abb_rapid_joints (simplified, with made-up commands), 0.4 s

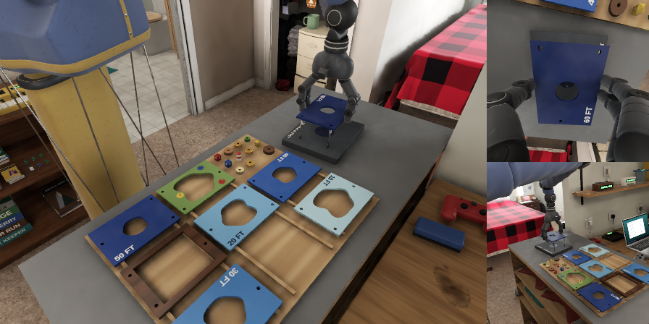R joints 98 6 -114 81 -68 12 -2, 814 107 969, -1 1 -100, -98 20 1, 113, tips 0 -69 177, 15 67 178, -15 67 178. Torso joints 806. Camera 953 -728 1438, -35 69 -63, 91 42 -4
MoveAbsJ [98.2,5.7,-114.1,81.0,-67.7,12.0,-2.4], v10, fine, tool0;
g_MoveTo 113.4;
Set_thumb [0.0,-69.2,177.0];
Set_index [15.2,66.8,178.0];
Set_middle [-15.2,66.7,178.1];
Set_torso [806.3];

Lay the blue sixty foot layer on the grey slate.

MoveAbsJ [97.9,5.7,-114.2,81.0,-67.5,11.8,-2.4], v20, fine, tool0;
g_MoveTo 99.0;
Set_thumb [0.0,-36.3,176.0];
Set_index [15.2,39.5,177.9];
Set_middle [-15.2,39.5,178.0];
